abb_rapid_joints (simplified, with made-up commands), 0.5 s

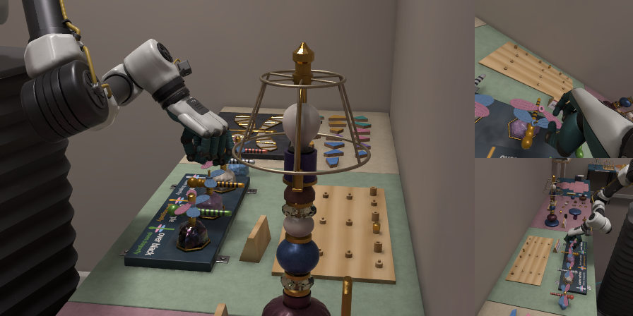R joints -39 31 132 -13 -99 106, 183 -415 120, 2 -1 -100, 4 -100 1, 4, tips 18 32 106, 19 59 108, 6 44 64, -10 42 58, -22 41 52. Torso joints 418. Base. Camera -899 -967 526, 87 40 -30, 41 -91 0
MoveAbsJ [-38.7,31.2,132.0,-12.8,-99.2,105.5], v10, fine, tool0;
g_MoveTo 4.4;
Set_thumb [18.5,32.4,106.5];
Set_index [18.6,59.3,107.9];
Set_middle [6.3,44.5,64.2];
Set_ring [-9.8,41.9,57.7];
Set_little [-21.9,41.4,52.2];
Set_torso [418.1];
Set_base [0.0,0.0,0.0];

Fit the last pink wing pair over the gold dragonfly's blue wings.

MoveAbsJ [-40.3,27.8,133.2,-15.8,-98.2,103.4], v40, fine, tool0;
g_MoveTo 0.0;
Set_thumb [17.7,35.0,104.5];
Set_index [19.3,54.5,105.5];
Set_middle [6.3,44.5,64.3];
Set_ring [-9.8,42.1,57.6];
Set_little [-21.3,40.6,52.8];
